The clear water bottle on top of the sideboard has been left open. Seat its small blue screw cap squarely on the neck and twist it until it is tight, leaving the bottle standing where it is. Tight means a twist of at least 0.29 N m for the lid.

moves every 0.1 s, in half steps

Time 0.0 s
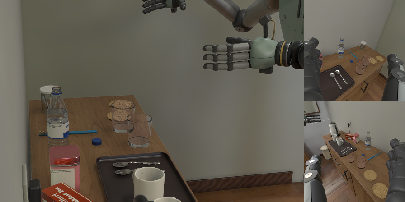C520 R517578718465513407407503536126t500425645i523574647m500574647r477574647e608605796 L551577560413506548547491588126t500576645i523426647m500426647r477426647e666619551

R502498501 L502498501
R502502501 L502502501
R502508501e500510500 L502508501e500510500
R503518499e498522499 L503518499e498520499
R503528499e498532499 L503528499e499530497
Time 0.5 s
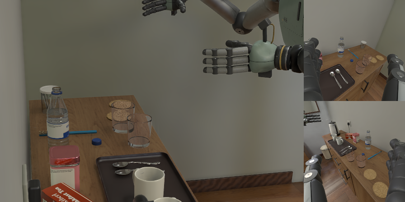C520 R517581718465513407407503536126t500425645i523574647m500574647r477574647e608607796 L551580560413506548547491588126t500576645i523426647m500426647r477426647e666622551

R502536501e500538500 L502536501e500538500
R504544501e502542501 L504544501e501544503
R504552501e504546500 L504552501e502546505
R502546501e501544498 L502546501e501544503
R502538501e498540499 L502538501e498540499
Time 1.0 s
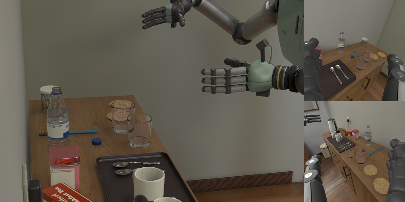C520 R517594718465513407407503536126t500425645i523574647m500574647r477574647e609619796 L551592560412506548547491588126t500576645i523426647m500426647r477426647e667633552

R502536501e498538499 L503538499e499538497
R503538499e500540500 L503540499e500540500
R503536499e498538499 L502536501e499538497
R502540501e500540500 L502538501e499538497
R502538501e500540500 L502538501e499540497
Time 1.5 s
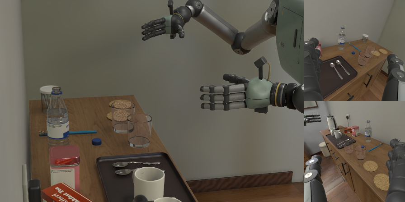C520 R517605718465513407407503536126t500425645i523574647m500574647r477574647e609630796 L551604560413506548547491588126t500576645i523426647m500426647r477426647e667644551

R502538501e500540500 L502538501e498540499
R502536501e498540499 L502536501e498540499
R502540501e500540500 L502540501e500540500
R502538501e500540500 L502538501e501540498
R502538501e500540500 L503538499e499540497
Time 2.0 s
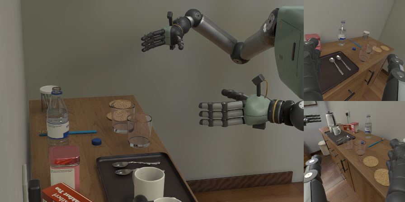C520 R517616718465513407407503536126t500425645i523574647m500574647r477574647e608641796 L551615560413506548547491588126t500576645i523426647m500426647r477426647e667655551

R503540499e500542500 L503540499e500542500
R503540499e500542500 L502540501e500542500
R502540501e500542500 L502542501e500542500
R502538501e500540500 L502540501e498540499
R502538501e500540500 L502538501e498540499
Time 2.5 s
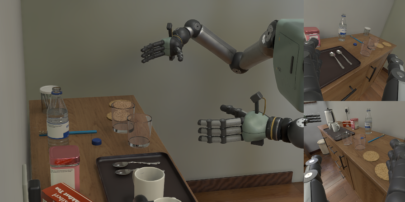C520 R517627718465513407407503536126t500425645i523574647m500574647r477574647e608652796 L551626560413506548547491588126t500576645i523426647m500426647r477426647e666667551

R502538501e500540500 L502536501e498540499
R502538501e498540499 L502536501e501540498
R502532501e497538501 L502532501e500538496
R502524501e495534502 L502524501e496534494
R503514499e496520500 L503514499e495520496
